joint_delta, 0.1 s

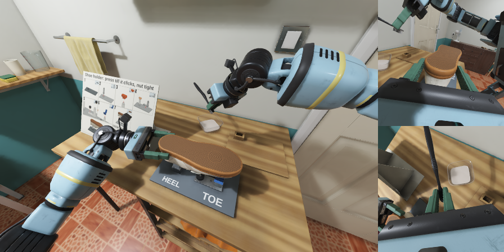R joints 133 38 -94 94 -97 60 42, 650 -132 198, 51 30 -80, 35 -93 -13, 12. L joints 70 22 -31 86 -59 76 -70, 516 33 140, -22 -98 -1, -97 22 -2, 76. Torso joints 355. Base. Camera 217 -7 466, 77 -7 -64, -9 -100 0

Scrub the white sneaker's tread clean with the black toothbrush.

R532463495526491573643488 L500500500500500500500490 B500500500
